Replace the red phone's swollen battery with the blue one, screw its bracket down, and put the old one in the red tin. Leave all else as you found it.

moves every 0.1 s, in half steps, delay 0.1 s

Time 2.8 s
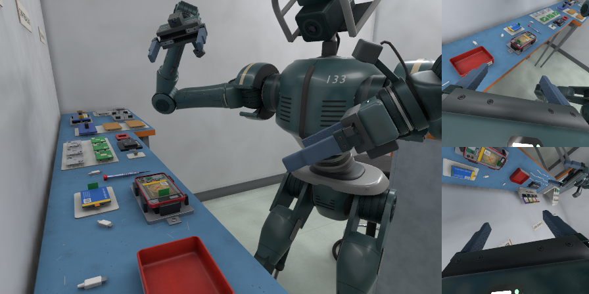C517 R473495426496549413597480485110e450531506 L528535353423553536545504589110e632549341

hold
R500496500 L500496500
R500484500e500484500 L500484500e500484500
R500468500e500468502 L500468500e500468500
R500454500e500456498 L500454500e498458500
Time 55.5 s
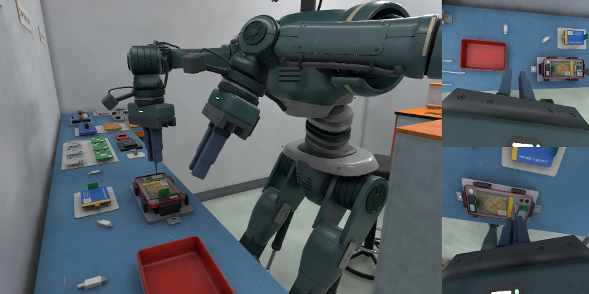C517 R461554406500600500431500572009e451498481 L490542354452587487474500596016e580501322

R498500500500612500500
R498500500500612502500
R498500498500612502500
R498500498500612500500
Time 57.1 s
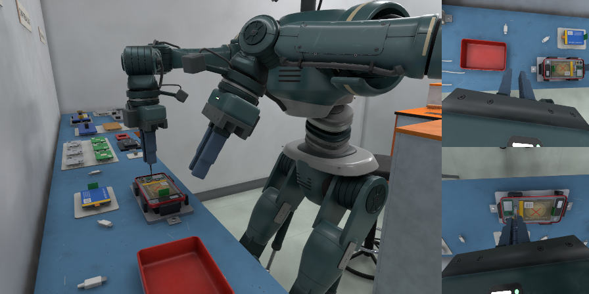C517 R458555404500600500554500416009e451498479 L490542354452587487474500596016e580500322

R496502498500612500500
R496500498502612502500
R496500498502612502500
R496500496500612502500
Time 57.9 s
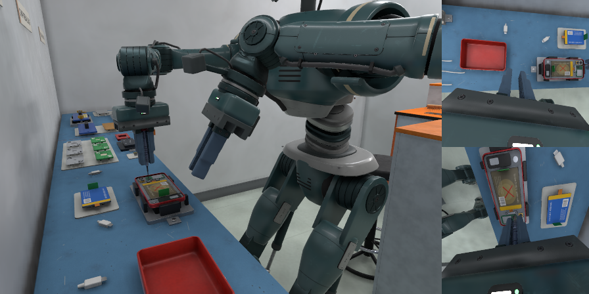C517 R457555404500600500411500454009e451498479 L490542354452587487474500596016e580500322

R500500500
hold
hold
hold
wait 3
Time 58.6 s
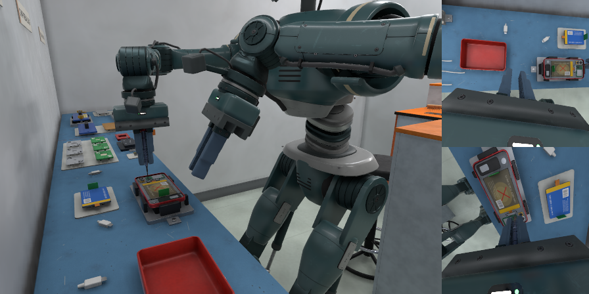C517 R456555403500600500407500464009e451498478 L490542354452587487474500596016e580500322

R500504500
R500508500500498500500
R500508500
R500506500500492500500
R500504500500456500500
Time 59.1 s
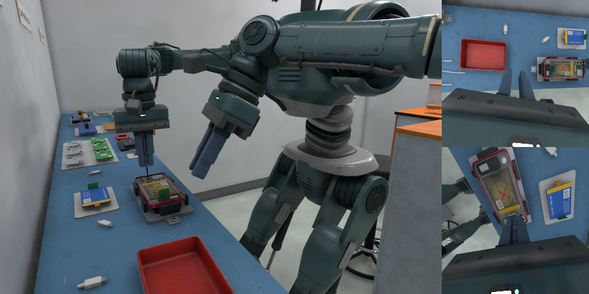C517 R456556403500600500407500463009e451499478 L490542354452587487474500596016e580500322

R500502500500416500500
R500502500500398500500
R500502500500394498500
R500502502500392498500
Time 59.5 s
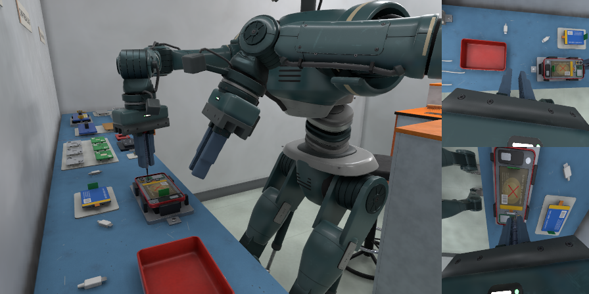C517 R457556403500600500437500422009e451499478 L490542354452587487474500596016e580500322

R500502502498392500500
R500502500498394500500
R500502500500394498500
R500502500500392498500
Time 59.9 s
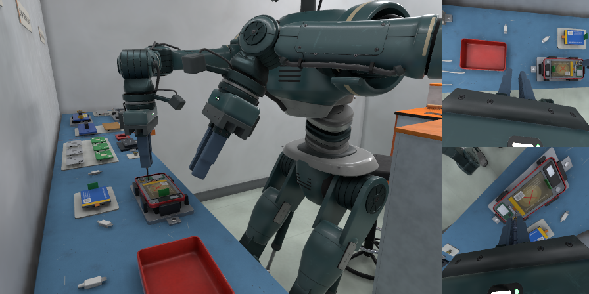C517 R457556403500600500512500401009e451499479 L490542354452587487474500596016e580500322

R500502500500392500500
R500502500498394500500
R500502500500394498500
R500502500500392498500
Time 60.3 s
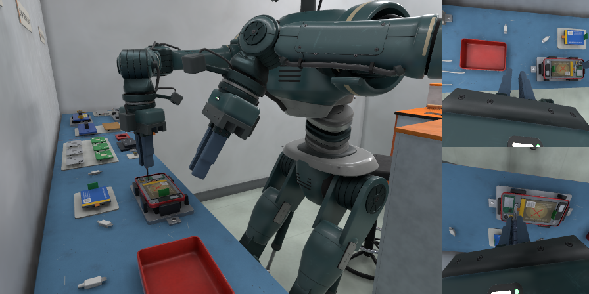C517 R457556403500600500580500439009e451499479 L490542354452587487474500596016e580500322

R500502500500392500500
R500502500498392500500
R500502500498392498500
R500502500500394498500
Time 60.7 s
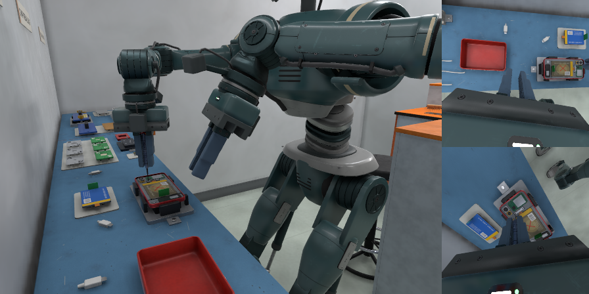C517 R457556403500600500597500525009e451499479 L490542354452587487474500596016e580500322

R500502500500394498500
R500502500500392498500
R500502500500392498500
R500502500500394500500
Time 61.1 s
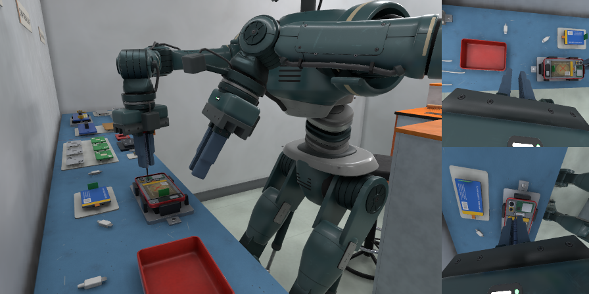C517 R456556403500600500558500581009e451499479 L490542354452587487474500596016e580500322

R500502500500394500500
R500502500500392498500
R500502500500392498500
R500502500498392498500
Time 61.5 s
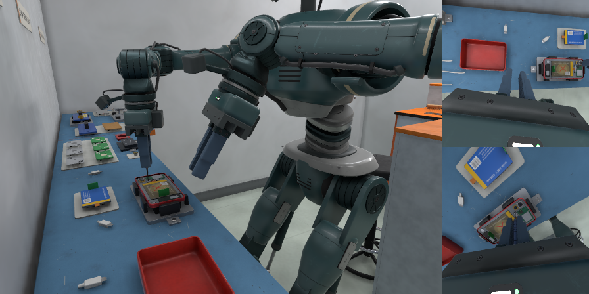C517 R456556403500600500483500599009e451499478 L490542354452587487474500596016e580500322

R500502500498392500500
R500502500500394500500
R500502500500400500500
R500498500500436500500
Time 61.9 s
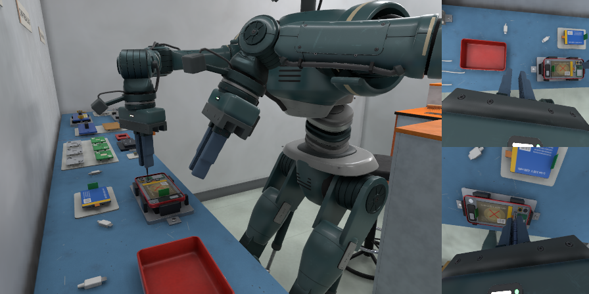C517 R457556403500600500418500557009e451499479 L490542354452587487474500596016e580500322

R500492500500484500500
R500492500500542500500
R500494500500584500500
R500498500500604500500e498490500
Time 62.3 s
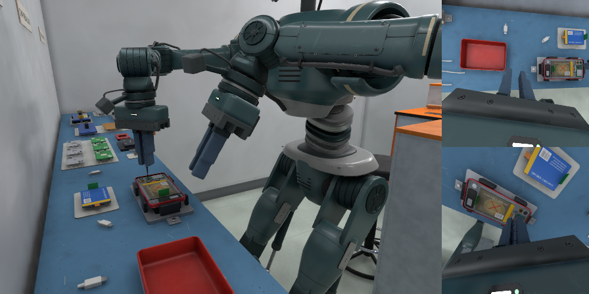C517 R457555403500600500410500544009e451499479 L490542354452587487474500596016e580500322

R500498500500606500500
R500498500500606500500
R500500502502608502500
R500502500502608502500
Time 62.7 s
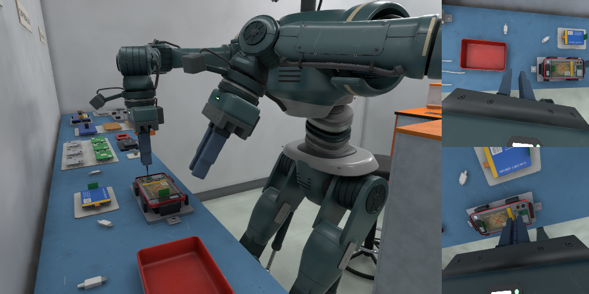C517 R457555403500600500467500594009e451497479 L490542354452587487474500596016e580501322

R500500500500606500500
R500500500500606500500
R500500500500608502500
R500500500500608502500
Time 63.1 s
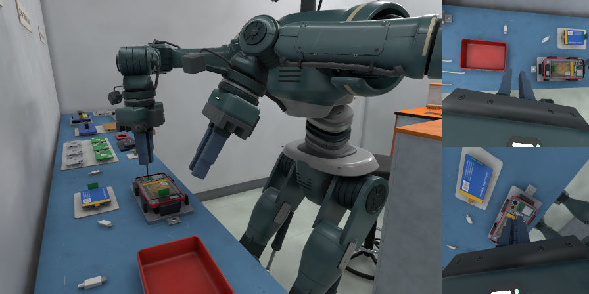C517 R457555404500600500544500590009e451497479 L490542354452587487474500596016e580501322

R500500500500608500500
R500500500500608500500
R500500500502606500500
R500500500502606502500
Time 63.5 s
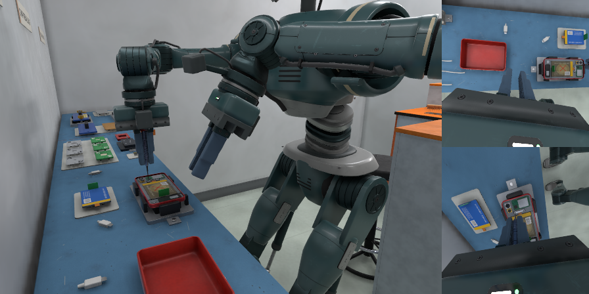C517 R457555404500600500595500530009e451497479 L490542354452587487474500596016e580501322

R500500500500608502500
R500500500500608502500
R500500500500606500500
R500500500500606500500
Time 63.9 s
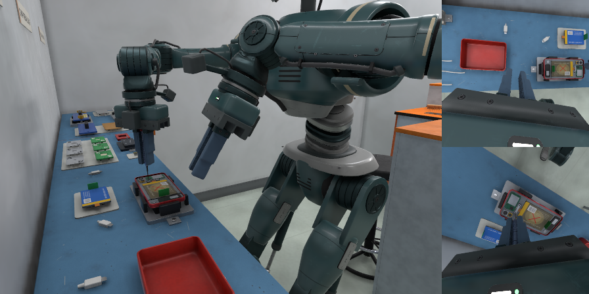C517 R457555404500600500583500445009e451497479 L490542354452587487474500596016e580501322

R500500500500608500500
R500500500502608500500
R500500500502606500500
R500500500502606502500
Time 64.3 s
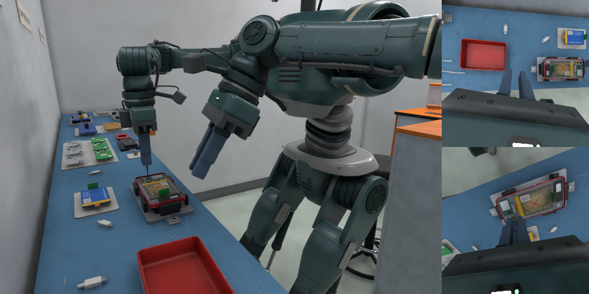C517 R457555404501600500528500404009e451498479 L490542354452587487474500596016e580501322

R500500500500608502500
R500500500500608502500
R500500500500608500500
R500500500500606500500e500494498
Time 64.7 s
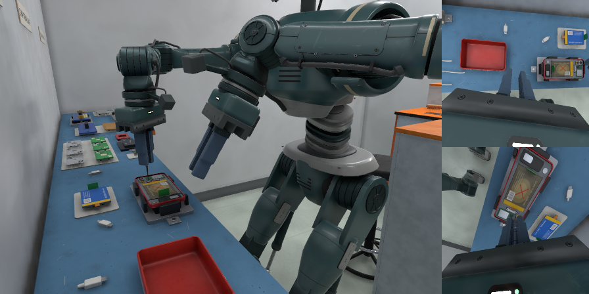C517 R457555404500600500451500413009e451498479 L490542354452587487474500596016e580501322

R500500500502600500500
R500500500502564500500
hold
hold
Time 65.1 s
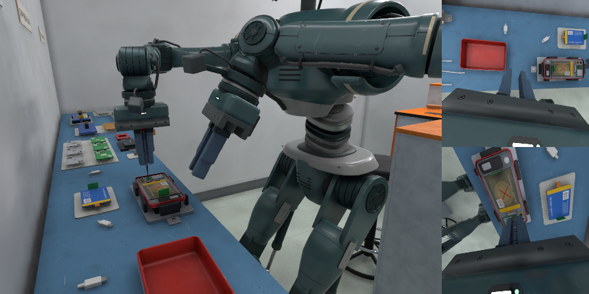C517 R457555403500600500408501462009e451497478 L490542354452587487474500596016e580500322

hold
R500502500
R500506500
R500508500
R500506500500494500500
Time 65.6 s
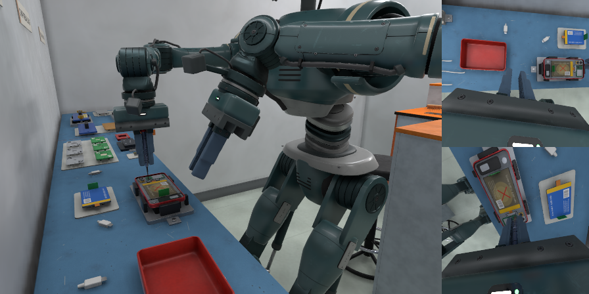C517 R457556403500600500407501463009e451497478 L490542354452587487474500596016e580500322

R500504500498456500500
R500502500498416500500
R500502500500396500500
R500502500500392500500
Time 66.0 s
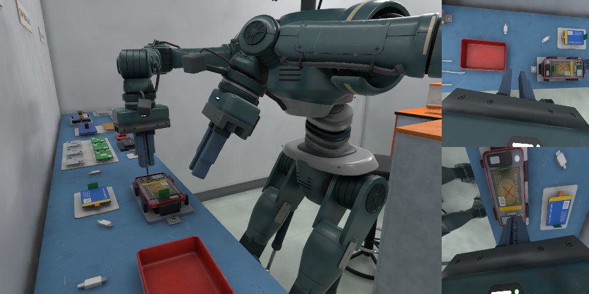C517 R457556404500600500423500436009e451498479 L490542354452587487474500596016e580500322

R500502500500394498500
R500502500500394498500
R500502500500392498500
R502502500498392498500
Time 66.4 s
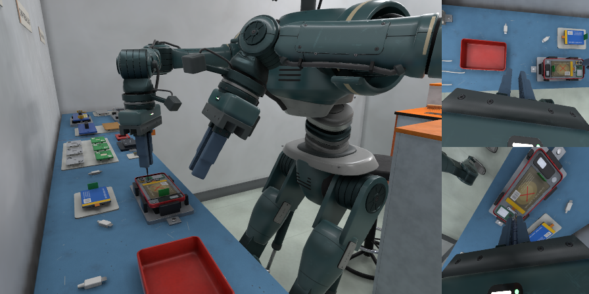C517 R456556404500600500492500400009e451498478 L490542354452587487474500596016e580500322

R502502500498392498500
R500502500500392500500
R500502500500394500500
R500502500500394498500
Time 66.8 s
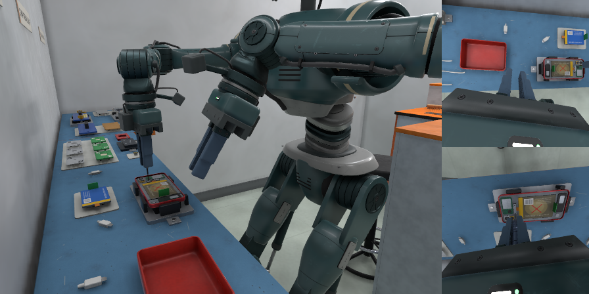C517 R457556404500600500566500425009e451498478 L490542354452587487474500596016e580500322

R500502500500394498500
R500502500500392498500
R500502500498392498500
R500502500498392498500
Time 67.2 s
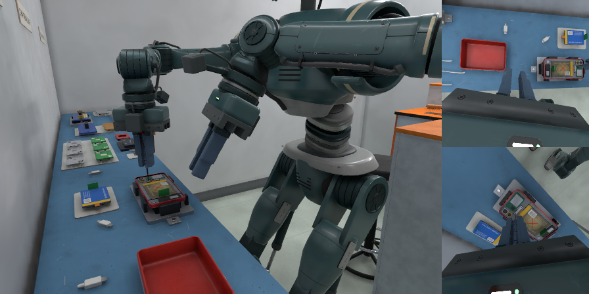C517 R457556403500600500600500495009e451498478 L490542354452587487474500596016e580500322

R500502500500394500500
R500502500500394500500
R500502500500392498500 L500500500
R500502500500392498500
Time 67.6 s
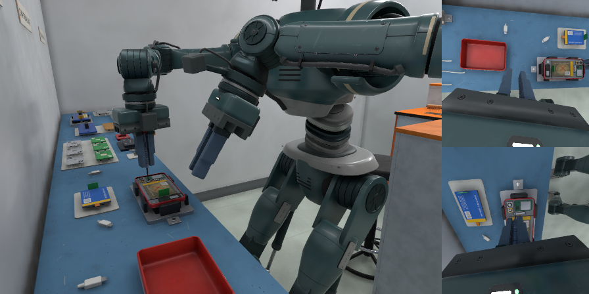C517 R457556403500600500574500568009e451498478 L490542354452587487474500596016e580500322

R500502500500394498500
R500502500500394498500
R500502500500392498500
R500502500498392500500
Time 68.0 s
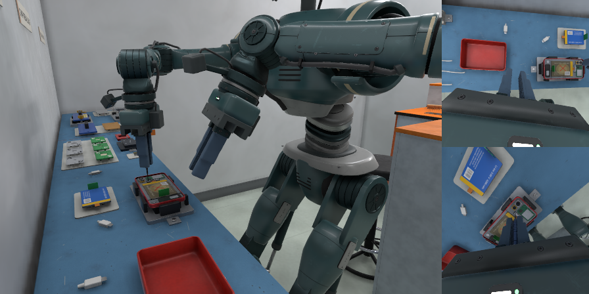C517 R456556403500600500503500600009e451498478 L490542354452587487474500596016e580500322

R500502500498392500500
R500502500500394498500
R500502500500394498500
R500502500500400500500
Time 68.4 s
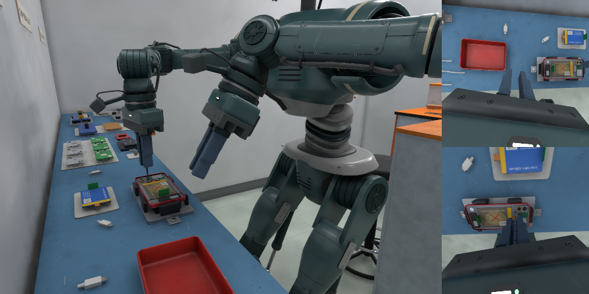C517 R456556403500600500430500572009e451498479 L490542354452587487474500596016e580500322

R500498500500436500500
R500492500500484500500
R500492500500540500500
R500494500500584500500
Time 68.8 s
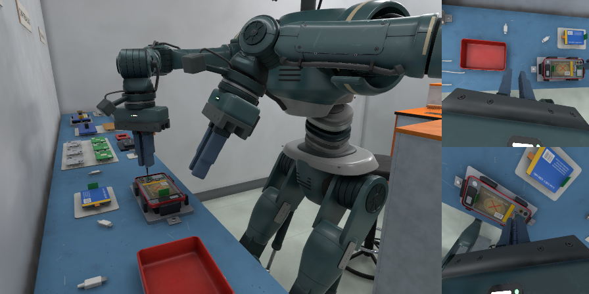C517 R456556403500600500406500533009e451498478 L490542354452587487474500596016e580500322

R500498500500604500500
R500498500500608502500
R500500500502606502500e500492498
R500500500500606500500
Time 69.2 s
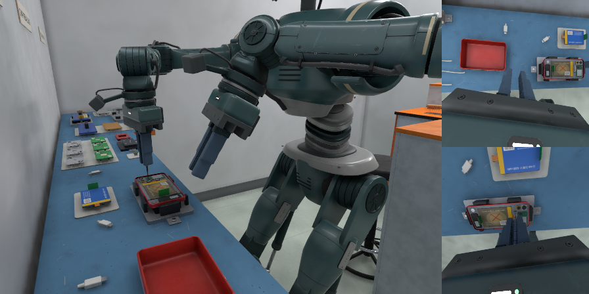C517 R457555404500600500449500586009e451498479 L490542354452587487474500596016e580500322

R500500500500608500500
R500500502500608500500
R500500500502606502500
R500500500502606502500
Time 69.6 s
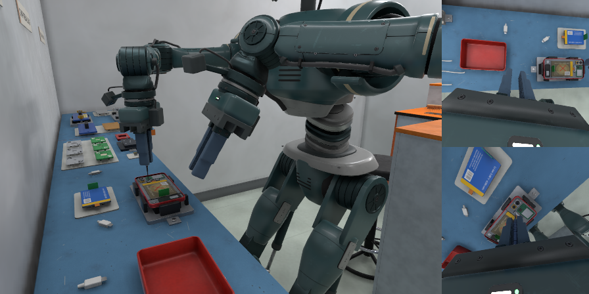C517 R457555404500600500526500597009e451497479 L490542354452587487474500596016e580500322

R500500500500608502500
R500500500500608500500
R500500500500606500500
R500500500500606502500
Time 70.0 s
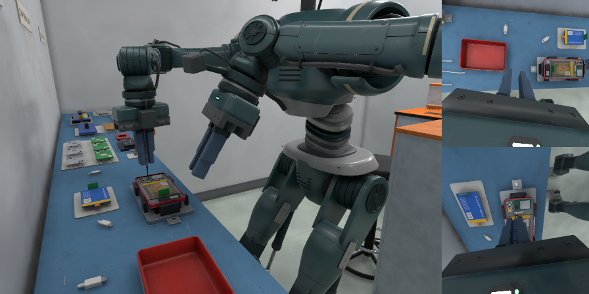C517 R457555404500600500587500549009e451497479 L490542354452587487474500596016e580500322

R500500500500608502500
R500500500500608500500
R500500500500608500500e500492498 Le500502500
R500500500502608500500
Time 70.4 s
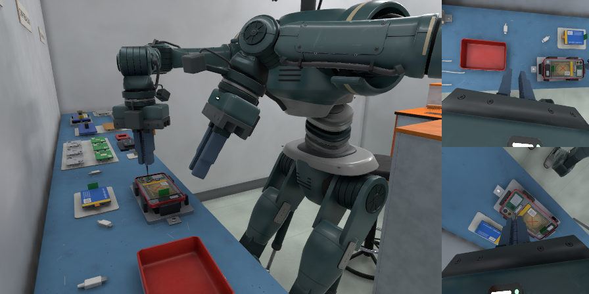C517 R457555404500600500596500472009e451497479 L490542354452587487474500596016e580500322

R500500500502606502500
R500500500500606502500
R500498500500606502500
R500498500500608500500
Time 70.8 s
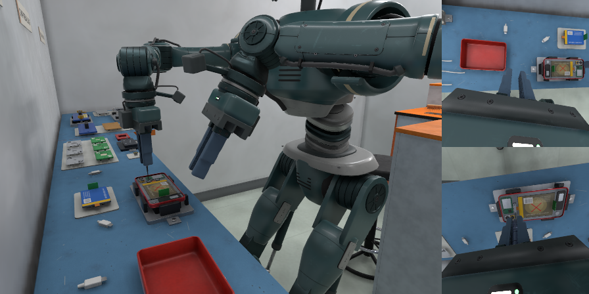C517 R457555404500600500547500412009e451496479 L490542354452587487474500596016e580501322

R500500498500608500500
R500502500500606500500
R500500500502606500500
R500500500502608500500
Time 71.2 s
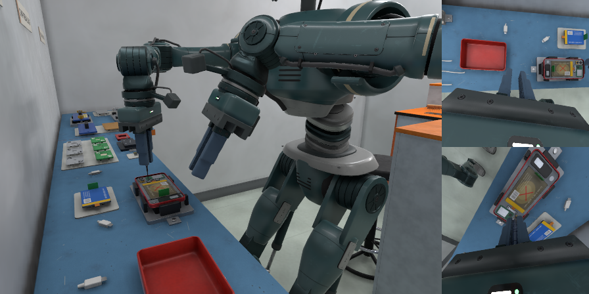C517 R457555403500600500469500405009e451496479 L490542354452587487474500596016e580501322

R500500500500608502500
R500500500500600502500
R500500500500562500500
R500500500500522500500
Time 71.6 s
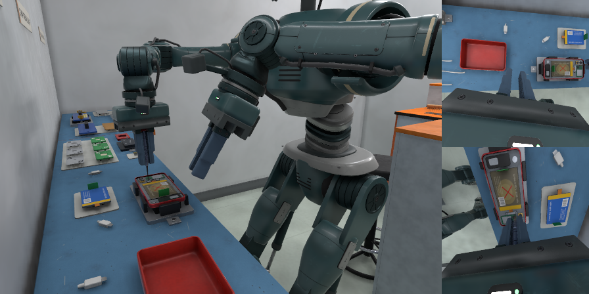C517 R457555404500600500411500454009e451496479 L490542354452587487474500596016e580501322

R500500500500504500500
hold
hold
R500502500
R500506500
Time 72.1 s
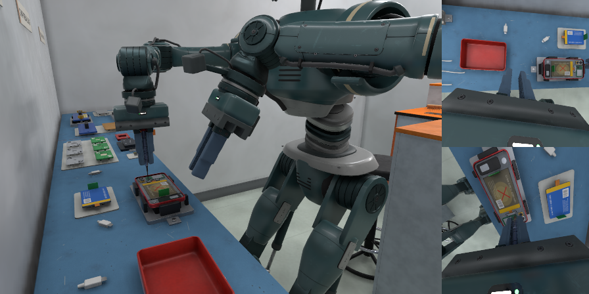C517 R457555404500600500407500463009e451496479 L490542354452587487474500596016e580501322

R500508500
R500508500500492500500
R500504500500456500500
R500502500500416500500
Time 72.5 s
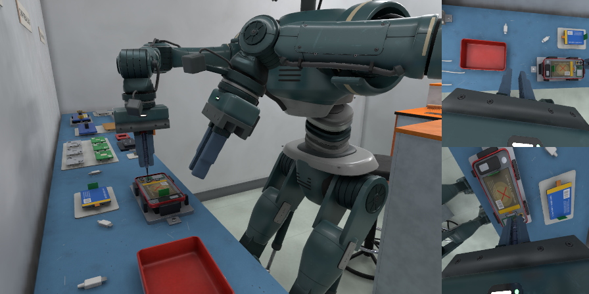C517 R456556403500600500408500461009e451497479 L490542354452587487474500596016e580500322

R500502500500396498500
R500502500500394498500
R502502500500394500500
R502502500500392500500
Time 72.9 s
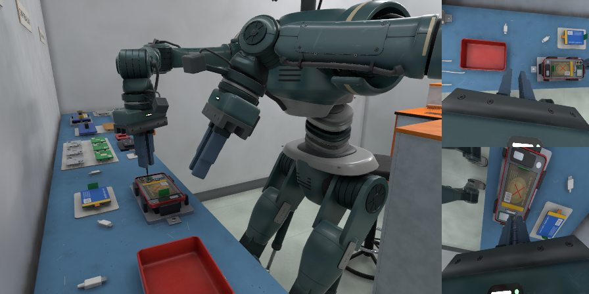C517 R456556403500600500454500411009e451497478 L490542354452587487474500596016e580500322

R500502500500392498500
R500502500500394498500
R500502500498394498500
R500502500498392500500
